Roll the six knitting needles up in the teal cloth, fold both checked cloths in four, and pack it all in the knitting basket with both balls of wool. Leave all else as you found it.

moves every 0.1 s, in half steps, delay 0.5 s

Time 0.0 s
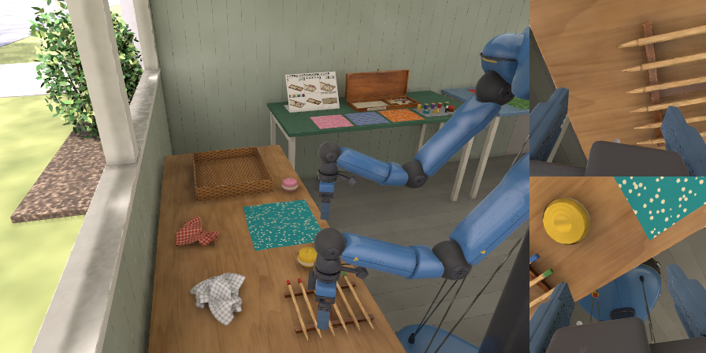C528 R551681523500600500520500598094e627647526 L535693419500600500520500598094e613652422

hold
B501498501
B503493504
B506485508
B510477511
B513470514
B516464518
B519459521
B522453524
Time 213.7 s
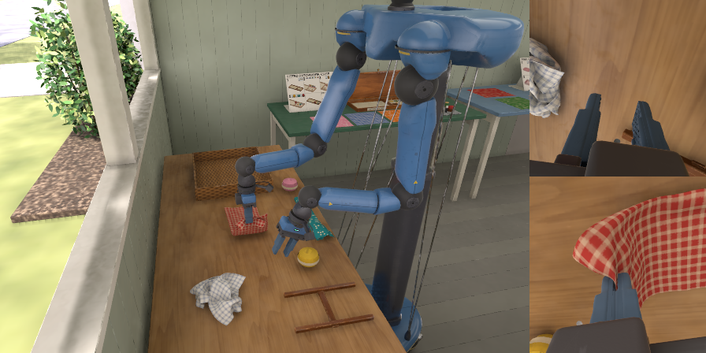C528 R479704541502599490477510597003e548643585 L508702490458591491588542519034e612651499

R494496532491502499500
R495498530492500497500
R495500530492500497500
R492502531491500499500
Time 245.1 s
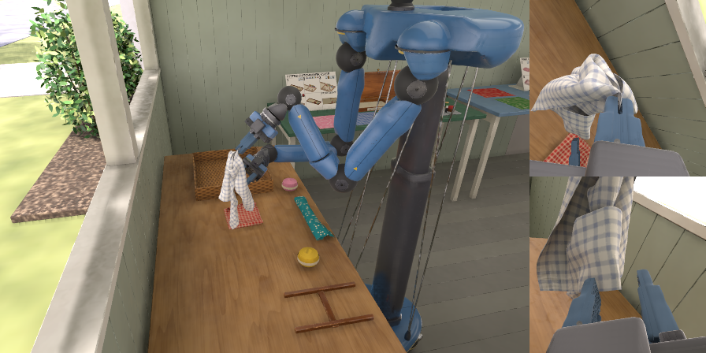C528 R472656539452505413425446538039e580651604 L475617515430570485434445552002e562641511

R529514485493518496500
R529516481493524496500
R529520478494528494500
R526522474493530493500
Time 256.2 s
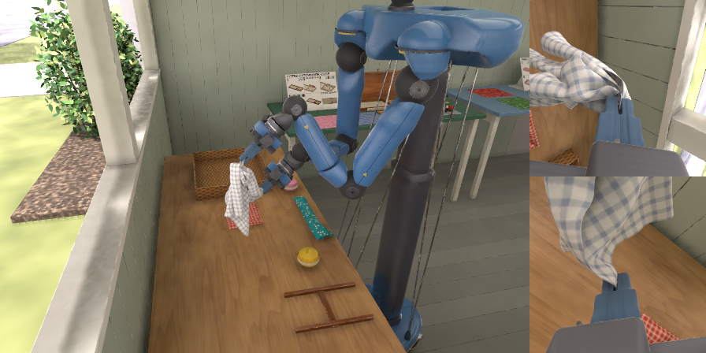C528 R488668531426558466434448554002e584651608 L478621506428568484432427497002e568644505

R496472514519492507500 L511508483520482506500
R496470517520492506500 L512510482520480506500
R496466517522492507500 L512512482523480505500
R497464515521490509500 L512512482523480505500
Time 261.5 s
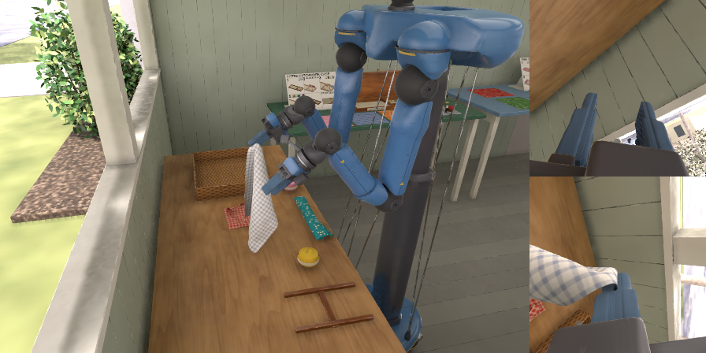C528 R483623543418554482448416488002e569650592 L499635480428570502451452427040e595651496

R497482486500500504500 L507542493512518493500
R498486489 L507540497510520492500
R498488492 L504538500510520495500
R497490493 L501536506514518497500
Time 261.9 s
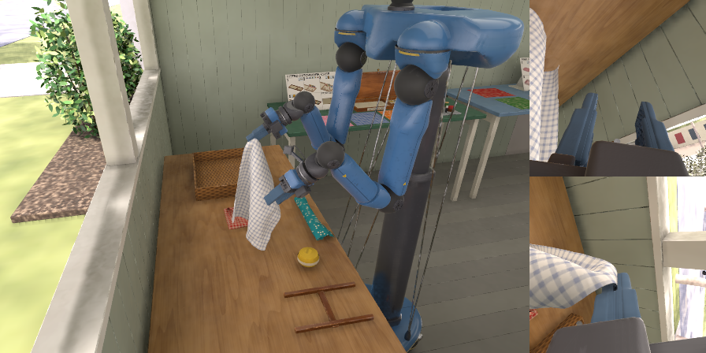C528 R482617540416552482449414489002e566649588 L501642477433572519439461432040e595651494

R497492493 L499532509518518497500
R499494494 L495532516522520500500
R500494493 L493532519522520500500
R499494494 L491532521522520500500
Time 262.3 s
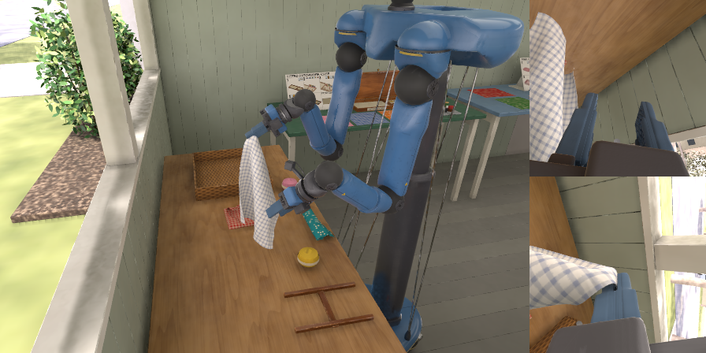C528 R481614537415550482452413489002e563647584 L503651475440572535427469439040e595651493

R499494494 L489530521522518500500
L489528521519516500500
R499496497 L490522520516516501500
R499496497 L493518515512512500500
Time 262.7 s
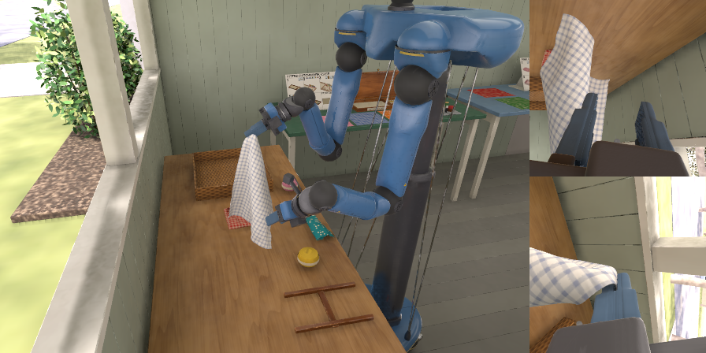C528 R481612535415550482452413489002e562647582 L502659477448567553418478447040e592650491

R499496497 L496512509508508498500
R501498498 L497506505506504499500
hold
hold
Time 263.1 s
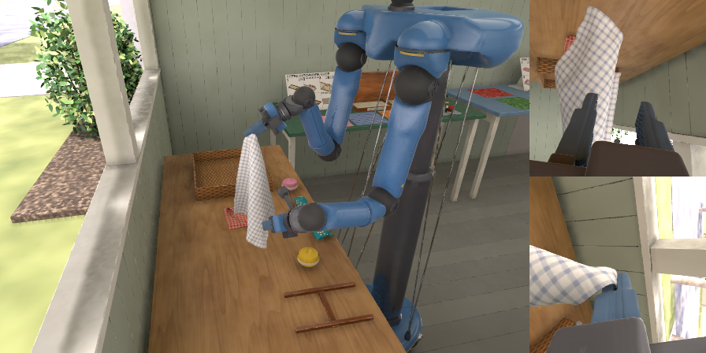C528 R480611534415550482451413489002e561646581 L500666482457557570411486456040e588649488

L502498501
hold
hold
hold
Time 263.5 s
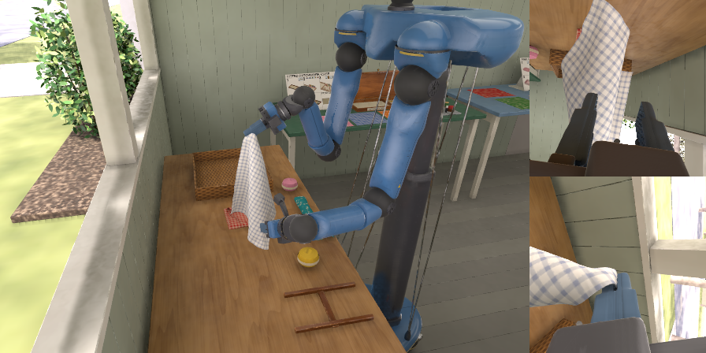C528 R480610533415550482451413489002e560646580 L499669484462552577408489462040e585649486

hold
hold
hold
hold
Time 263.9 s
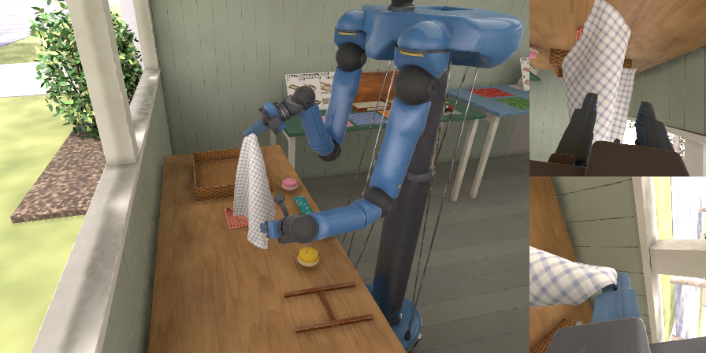C528 R480610534415550482452413489002e561646580 L499669485462552577408489462040e585649486

hold
hold
hold
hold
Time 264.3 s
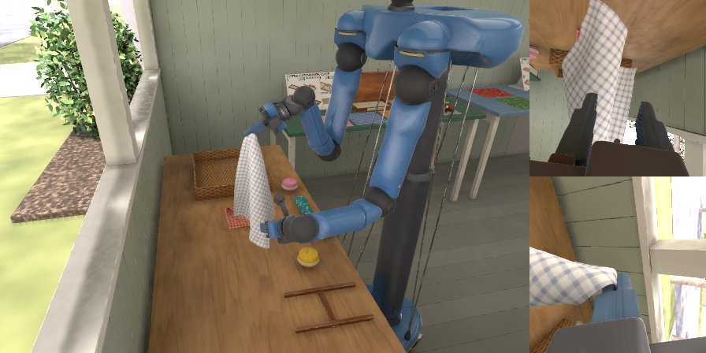C528 R480611533415550482451413489002e561646580 L499669485462552577408489462040e585649486

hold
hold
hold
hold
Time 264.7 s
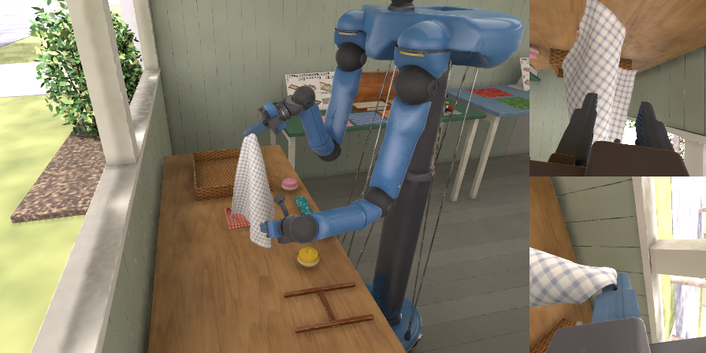C528 R480610534415550482452413489002e561646580 L499669485462552577408489462040e585649486

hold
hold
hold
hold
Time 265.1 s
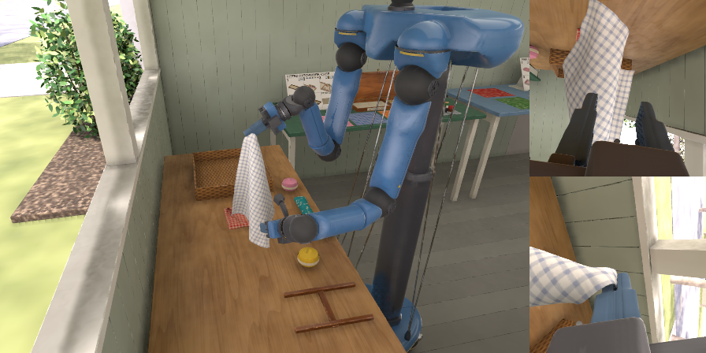C528 R480610534415550482452413489002e561646580 L499669485462552577408489462040e585649486

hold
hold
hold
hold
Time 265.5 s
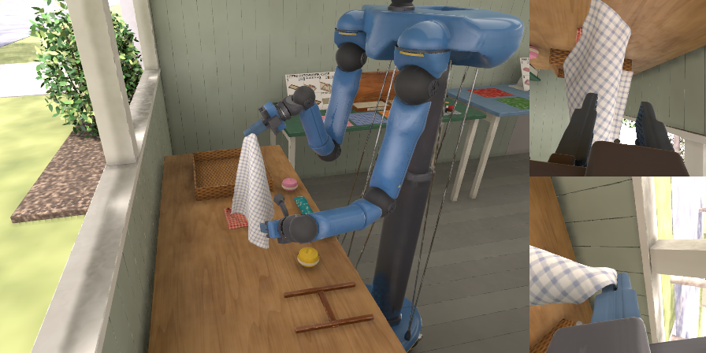C528 R480610534415550482452413489002e561646580 L499669485462552577408489462040e585649486

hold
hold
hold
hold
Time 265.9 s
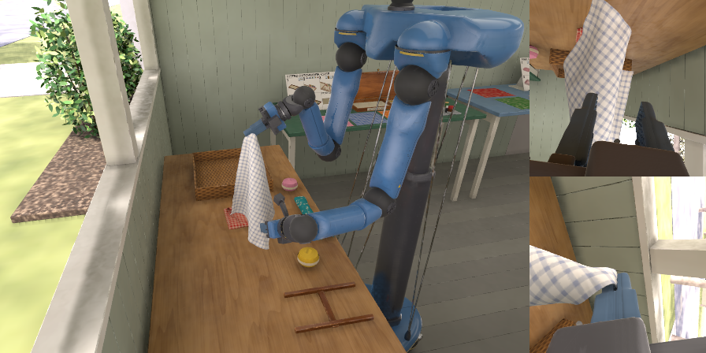C528 R480610534415550482452413489002e561646580 L499669485462552577408489462040e585649486

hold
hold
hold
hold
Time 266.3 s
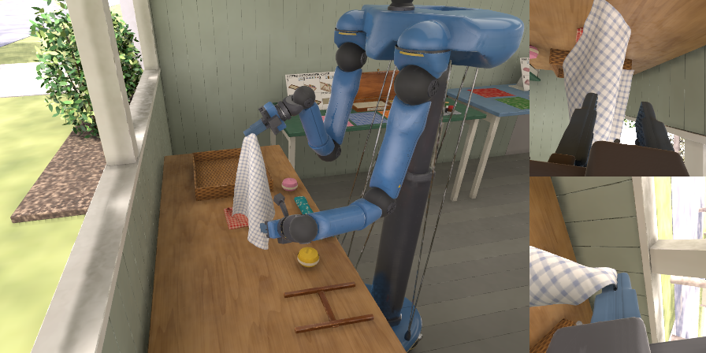C528 R480610534415550482452413489002e561646580 L499669485462552577408489462040e585649486

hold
R500498500496502500500
R500498500491506496500
R499500502489508495500
